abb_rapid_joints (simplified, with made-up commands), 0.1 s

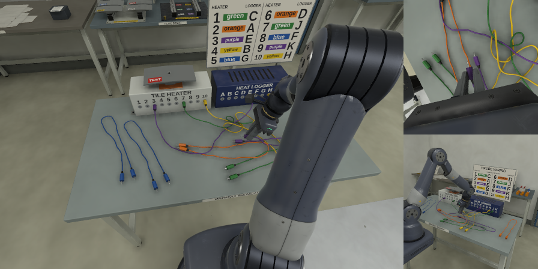R joints 26 33 93 22 62 -117, 459 -99 74, 6 33 -94, 98 -18 0, 13. Torso joints 447. Base. Head -9 50. Camera 16 160 648, 63 -11 -77, -15 -99 1
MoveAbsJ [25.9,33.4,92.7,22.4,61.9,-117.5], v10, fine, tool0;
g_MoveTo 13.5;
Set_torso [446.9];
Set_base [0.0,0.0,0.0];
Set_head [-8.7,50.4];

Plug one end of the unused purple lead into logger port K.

MoveAbsJ [29.2,36.3,85.0,23.4,62.5,-104.6], v400, fine, tool0;
g_MoveTo 0.4;
